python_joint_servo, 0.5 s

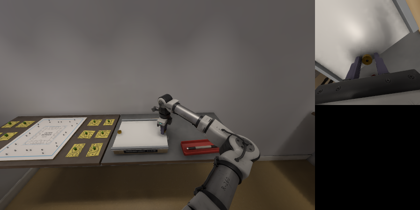R joints 54 90 -84 100 -89 96 162, 751 -34 76, 0 0 -100, 90 -43 0, 36. Torso joints 628. Base. Camera 259 1 590, 84 1 -54, 1 -100 0
arm.servo_j([0.942, 1.570, -1.466, 1.754, -1.549, 1.675, 2.831])
arm.gripper.move(0.036)
torso.move(0.628)
base.move(0.000, 0.000, 0.000)

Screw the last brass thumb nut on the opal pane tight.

arm.servo_j([0.969, 1.596, -1.435, 1.807, -1.571, 1.656, 2.755])
